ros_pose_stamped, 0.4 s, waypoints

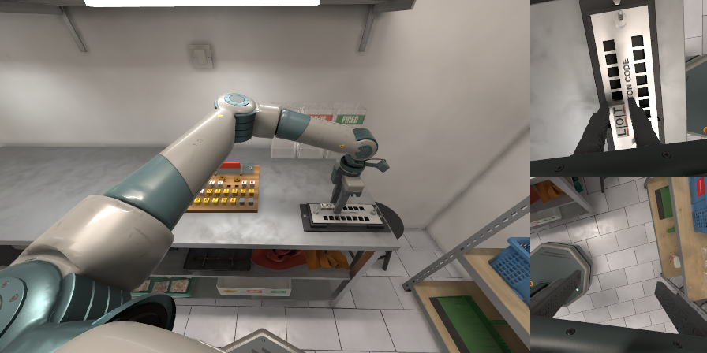R 338 -499 237, 0 0 -100, 0 -100 0, 128. L 618 -32 43, 0 0 -100, -92 -39 0, 33. Base. Head 24 41. Camera 131 32 549, 69 31 -66, 41 -91 0
right_pose: {position: {x: 0.3381, y: -0.4994, z: 0.2375}, orientation: {x: -1.000, y: 0.000, z: 0.001, w: 0.001}}
right_gripper: {position: 0.1280}
left_pose: {position: {x: 0.6179, y: -0.0323, z: 0.0430}, orientation: {x: -0.833, y: 0.553, z: -0.002, w: 0.000}}
left_gripper: {position: 0.0328}
base: {forward: 0.0000, left: 0.0000, turn_left: 0.000}
head: {pan: 0.420, tilt: 0.713}

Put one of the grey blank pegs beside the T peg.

right_pose: {position: {x: 0.3381, y: -0.4997, z: 0.2373}, orientation: {x: -1.000, y: 0.000, z: 0.000, w: 0.001}}
left_pose: {position: {x: 0.6036, y: 0.0077, z: 0.0977}, orientation: {x: -0.833, y: 0.553, z: -0.003, w: 0.000}}
base: {forward: -0.0001, left: 0.0000, turn_left: -0.001}
head: {pan: 0.417, tilt: 0.713}
